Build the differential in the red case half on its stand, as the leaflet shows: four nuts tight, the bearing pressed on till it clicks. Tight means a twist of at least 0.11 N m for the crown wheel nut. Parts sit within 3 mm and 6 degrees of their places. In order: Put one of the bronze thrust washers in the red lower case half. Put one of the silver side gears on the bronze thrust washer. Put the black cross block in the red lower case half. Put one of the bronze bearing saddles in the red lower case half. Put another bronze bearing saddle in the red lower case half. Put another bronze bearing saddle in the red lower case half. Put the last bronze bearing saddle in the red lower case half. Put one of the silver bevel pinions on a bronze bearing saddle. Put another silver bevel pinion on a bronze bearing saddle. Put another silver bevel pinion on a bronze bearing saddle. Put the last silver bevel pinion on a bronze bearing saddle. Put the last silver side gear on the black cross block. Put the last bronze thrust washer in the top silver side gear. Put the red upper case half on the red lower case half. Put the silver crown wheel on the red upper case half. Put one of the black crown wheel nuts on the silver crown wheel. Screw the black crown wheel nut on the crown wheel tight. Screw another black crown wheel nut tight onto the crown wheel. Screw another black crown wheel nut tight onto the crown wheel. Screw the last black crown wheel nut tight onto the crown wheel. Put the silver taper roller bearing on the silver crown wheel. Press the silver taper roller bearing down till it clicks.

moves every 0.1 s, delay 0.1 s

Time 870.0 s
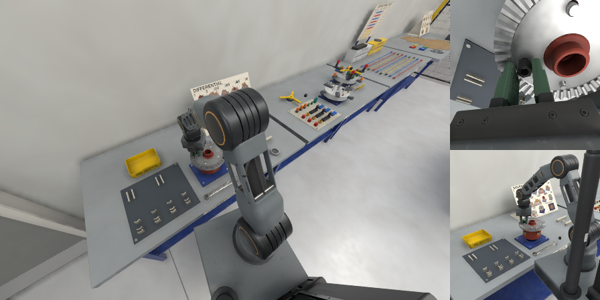C551 R467644360501600500599499483022e506544303

R508500507
R507500517
R507500522
R507500521
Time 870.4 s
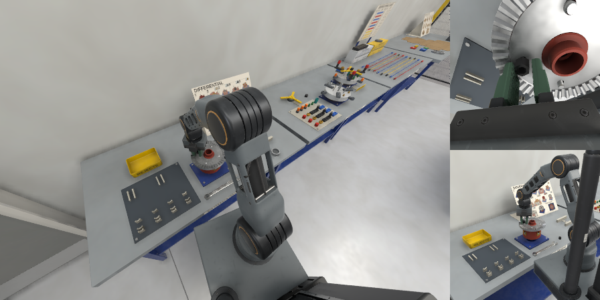C551 R469644361500600500599500484022e507544304

R501500514
R496500505
R493500493
R493500483
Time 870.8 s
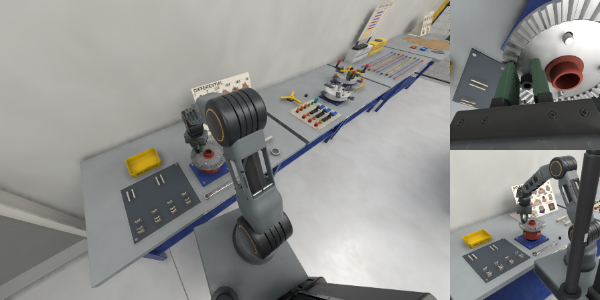C551 R469644367500600500599500483020e506547308

R493500479
R493499479
R499499486
R504499495
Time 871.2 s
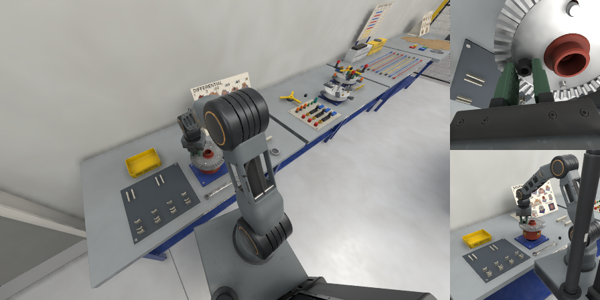C551 R467644359501600500599499483021e506544303

R507500507
R507500517
R507500522
R507500521
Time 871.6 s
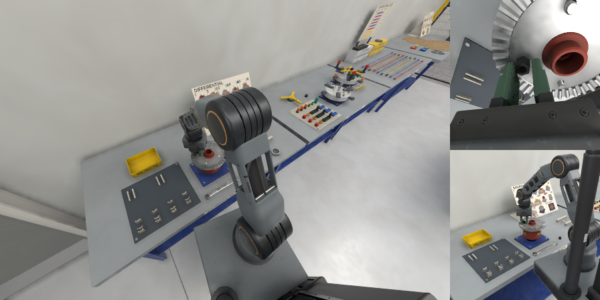C551 R469644360500600500599500484021e507544304

R501500513
R495500505
R494500494
R493500484
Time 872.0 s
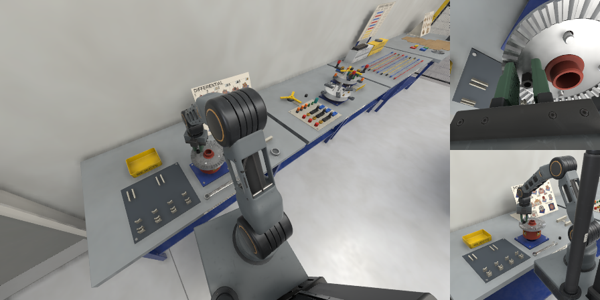C551 R469644367500600500599500483021e506547308

R492500478
R494500479
R499500486
R505500495
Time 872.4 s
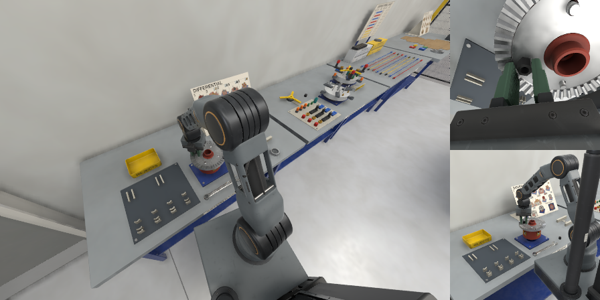C551 R467644360501600500599499483021e506544303

R507500507
R507500517
R508500522
R506500520
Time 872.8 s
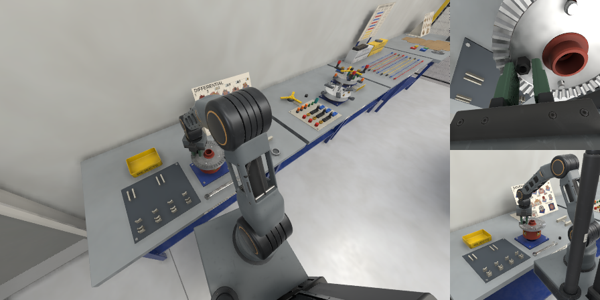C551 R469644362500600500599500484021e507544304

R502500513
R495500505
R493500494
R493500483
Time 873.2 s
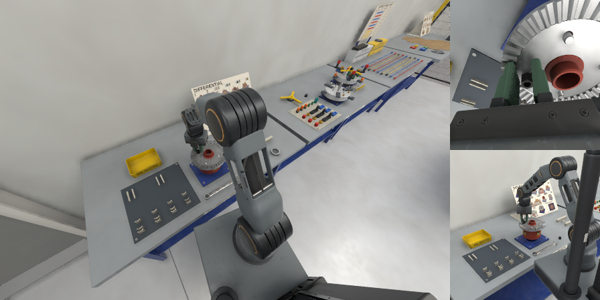C551 R469644367500600500599500483021e506547308

R493500478
R494500480
R499499486
R505499495
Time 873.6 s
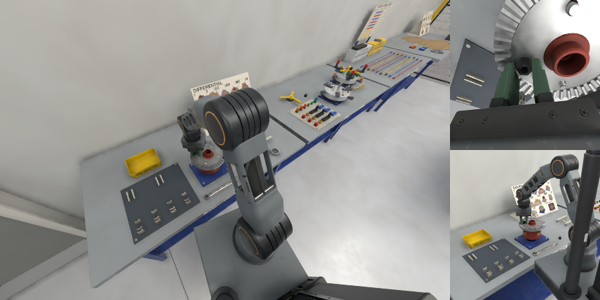C551 R467644360501600501599499483021e506544304

R507500507
R507500517
R508500522
R506500520
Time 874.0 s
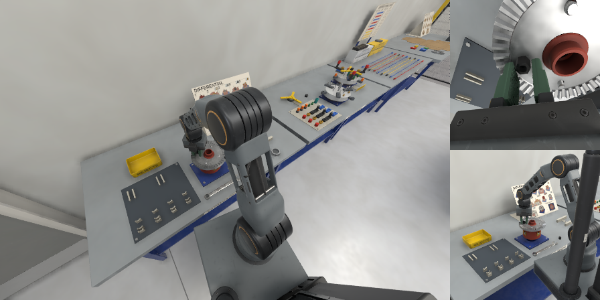C551 R469644360500600501599500484021e507544304

R502500513
R495500505
R493500494
R493500483
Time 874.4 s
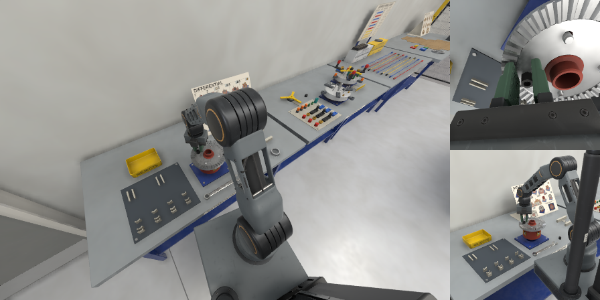C551 R469644367500600500599500483020e506547308

R493500479
R494500480
R499500486
R504500494
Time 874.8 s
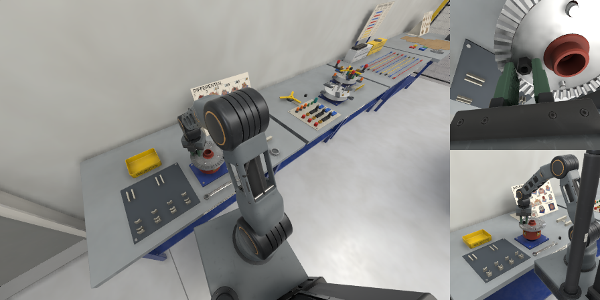C551 R467644361501600500599500483021e506544304

R508500507
R506499516
R503500513
R500500506
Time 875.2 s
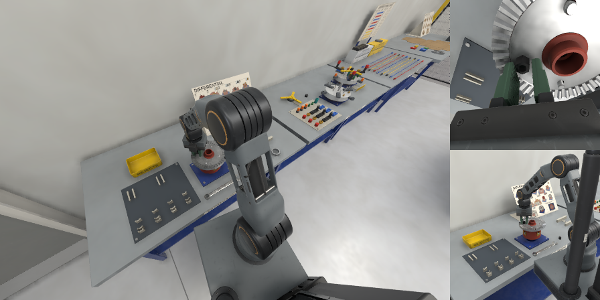C551 R469644361500600500599500484021e507544304

hold
hold
hold
R496500496
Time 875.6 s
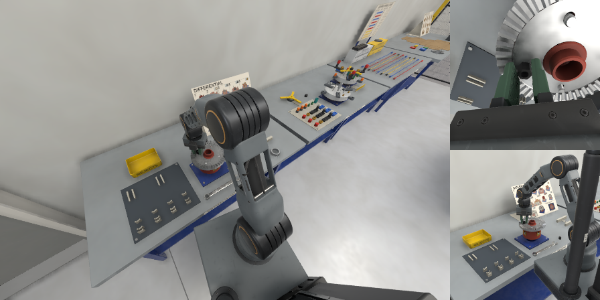C551 R469644363500600500599500483020e507545305

R493500492
R494500490
R496500490
R500500492
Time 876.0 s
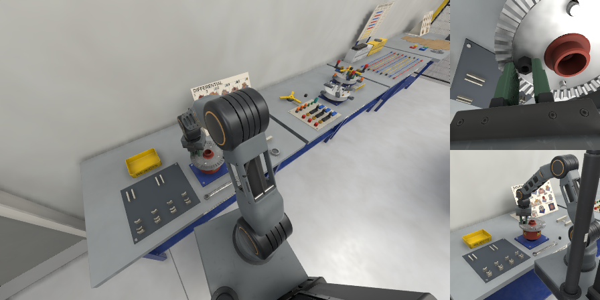C551 R467644360500600500599500483021e506545304

R505499497
R507499508
R507500517
R508500521
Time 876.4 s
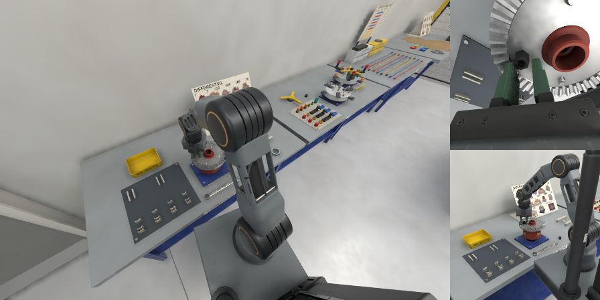C551 R469644359500600501599500484021e507544303

R506500521
R502500514
R495500506
R493501494
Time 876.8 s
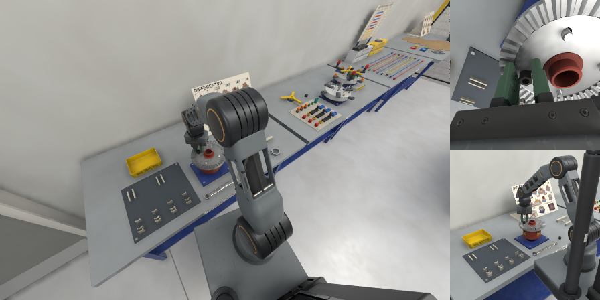C551 R469644367500600500599500483020e506546308

R494500485
R498500487
R501500493
hold
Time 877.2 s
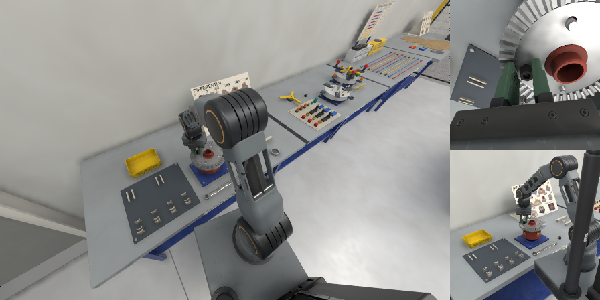C551 R468644363500600500599500483020e506545306

hold
hold
R501500501500500500480
hold
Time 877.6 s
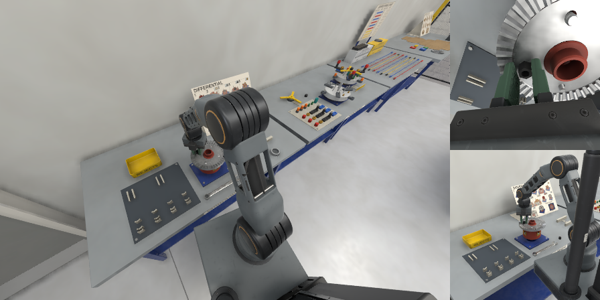C551 R468644363500600500599500483020e506545305

hold
hold
hold
hold
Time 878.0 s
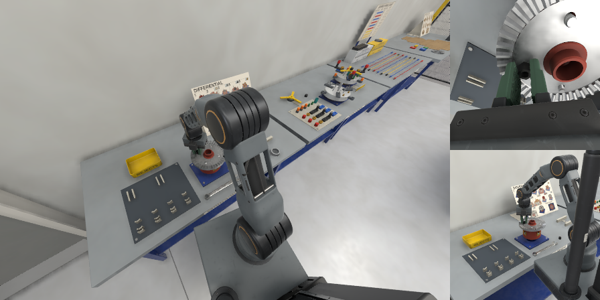C551 R469644363500600500599500483017e506545305

R500500500500501500500
R500500500500503500500
R500500500500509500500
R500500500500519500500
R500500500500527500500
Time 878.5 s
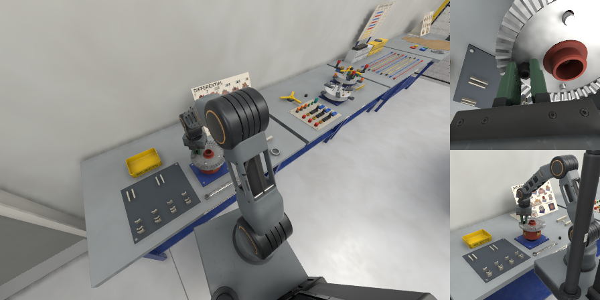C551 R468644363500600500598500480016e506545305

R500500500500534501500
R500500500500538501500
R500500500500540501500
R500500500500541500500
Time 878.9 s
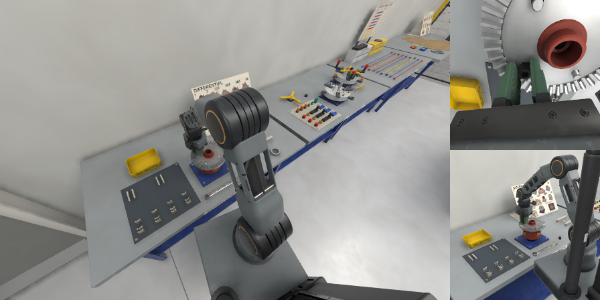C551 R468644363500600500575500434018e506545305

R500500500500541500500
R500500500500536501500
R500500500500530501500
R500499500500522500500
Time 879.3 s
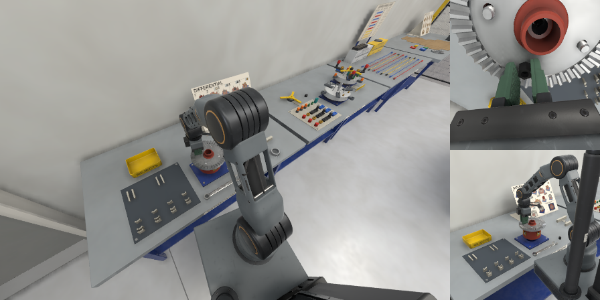C551 R468644363500600500526500403018e506545305

R500499500500512500500
R500500500500504500500
R500500500500501500500
hold
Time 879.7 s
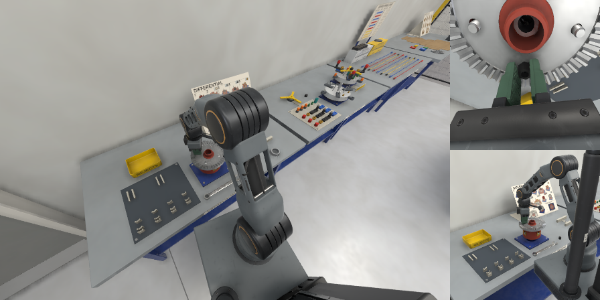C551 R468644363500600500503500400016e506545305

hold
R500500500500500500510
R500500500500500500507
hold
hold
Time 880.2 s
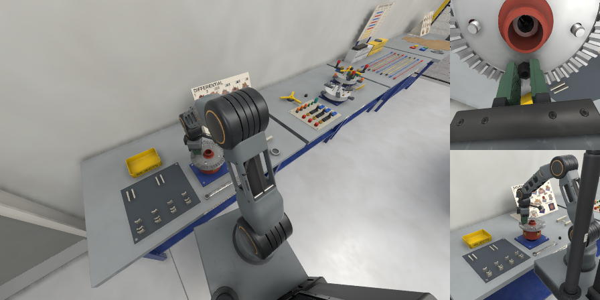C551 R468644363500600500503500400021e506545305

R500500500500498500500
R500500500500496500500
R500499500500488500500
R500499500500477500500
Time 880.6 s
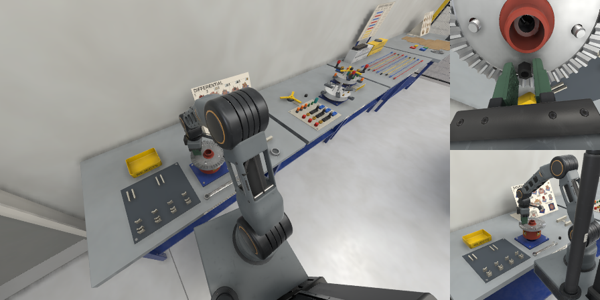C551 R468644363500600500505500400023e506545305

R500500500500467500500
R500500500500458500500
R500500500500453499500
R500500500500451499500
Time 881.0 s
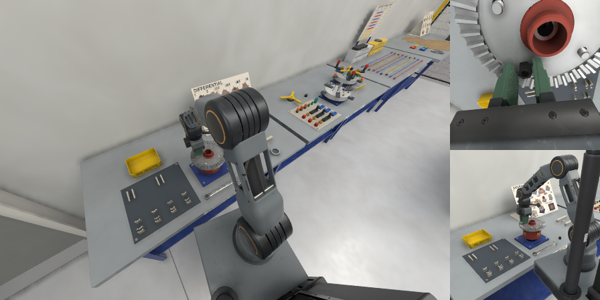C551 R468644363500600500552500415023e506545305

R500500500500451500500
R501500500500451500500
R501500500500451499500
R500500500500451499500
